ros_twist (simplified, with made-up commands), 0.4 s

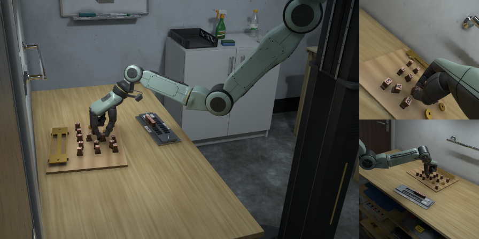R 698 -265 52, 6 0 -100, 99 14 6, 1, tips 19 41 149, 21 71 150, 8 52 86, -13 48 76. Base. Camera 795 1110 774, -26 -86 -43, -96 26 4

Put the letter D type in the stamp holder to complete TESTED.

twist: {linear: {x: -0.131, y: -0.036, z: 0.091}, angular: {x: -0.07, y: -0.10, z: -0.03}}
gripper: {position: 0.000}
thumb: {thumb_x: 0.000, thumb_y: 0.000, thumb_z: 0.000}
index: {index_x: 0.000, index_y: 0.000, index_z: 0.000}
middle: {middle_x: 0.000, middle_y: 0.001, middle_z: -0.011}
ring: {ring_x: 0.000, ring_y: 0.001, ring_z: -0.009}
cmd_vel: {linear: {x: 0.000, y: 0.000}, angular: {z: 0.000}}
